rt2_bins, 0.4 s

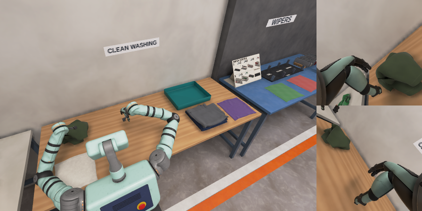R 548 -164 243, 17 1 -98, 95 26 17, 70, tips 12 -2 104, 18 80 105, 3 81 105. L 656 259 208, 28 10 -96, -93 -21 -29, 53, tips 13 -7 105, 18 -72 105, 4 -73 105. Base. Camera -310 -24 1064, 68 -33 -65, -44 -90 -2

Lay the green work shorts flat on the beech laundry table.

0 128 128 128 128 128 128 34 128 128 128 128 128 128 128 128 128 169 162 115 126 115 173 104 128 124 128 128 131 128 128 129 128 128 128 128
